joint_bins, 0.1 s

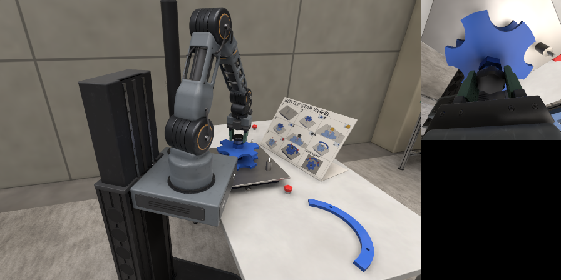R joints -74 15 129 0 36 169, 155 331 174, 0 0 -100, 100 -9 0, 49. Torso joints 578. Base. Camera 306 -607 607, -26 87 -42, 96 29 0

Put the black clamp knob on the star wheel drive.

128 128 128 128 128 128 161 128 128 128 128
